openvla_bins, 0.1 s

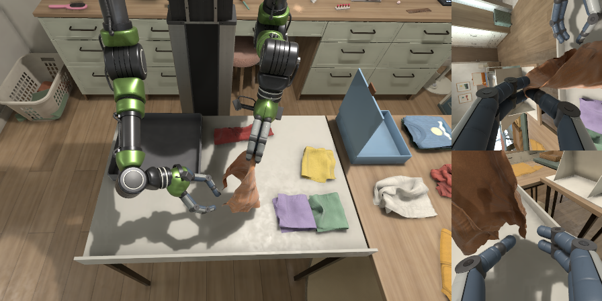R -39 146 759, 82 52 23, -35 77 -53, 31, tips 0 -24 145, 12 23 147, -12 23 147. L 71 12 639, -25 97 -3, 12 6 99, 0, tips 0 5 145, 12 -4 146, -12 -4 147. Base. Camera 868, 3 -55 -83

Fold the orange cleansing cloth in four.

132 129 129 128 127 128 63 128 128 128 128 128 128 128 128 128 128 128 128 128 128 128 0 128 128 128 128 128 128 128 128 128 128 128 128
